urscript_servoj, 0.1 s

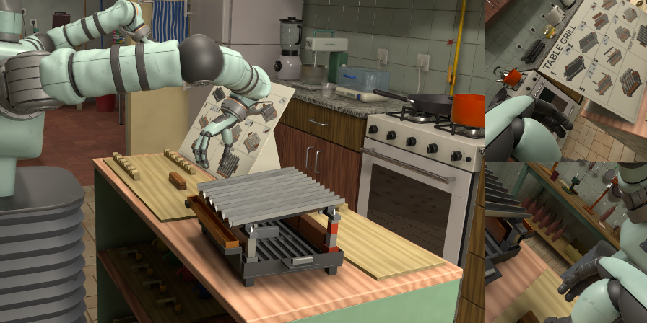R joints 100 52 -97 82 -102 136 -6, 444 -218 990, -5 -11 -99, -100 -6 6, 31, tips 13 18 104, 18 61 105, 4 61 105. L joints 50 85 -18 99 120 -90 28, 509 371 1118, 0 -1 -100, -90 44 0, 40, tips 13 -13 104, 18 -65 105, 3 -66 105. Torso joints 248. Base. Camera -73 -1350 1340, 44 86 -27, 89 -45 4
servoj([1.7443, 0.9088, -1.6865, 1.4316, -1.7869, 2.3682, -0.1051]) # right
rq_move(158) # right
set_thumb([0.013, 0.018, 0.104]) # right
set_index([0.018, 0.061, 0.105]) # right
set_middle([0.004, 0.061, 0.105]) # right
servoj([0.8808, 1.4792, -0.3061, 1.7240, 2.1009, -1.5764, 0.4875]) # left
rq_move(129) # left
set_thumb([0.013, -0.013, 0.104]) # left
set_index([0.018, -0.065, 0.105]) # left
set_middle([0.003, -0.066, 0.105]) # left
set_torso([0.248])
set_base([0.000, 0.000, 0.0000])

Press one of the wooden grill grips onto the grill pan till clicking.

servoj([1.6240, 0.9432, -1.5283, 1.4677, -1.7271, 2.2415, 0.1172]) # right
rq_move(159) # right
servoj([0.8778, 1.4776, -0.3066, 1.7244, 2.0983, -1.5745, 0.4864]) # left
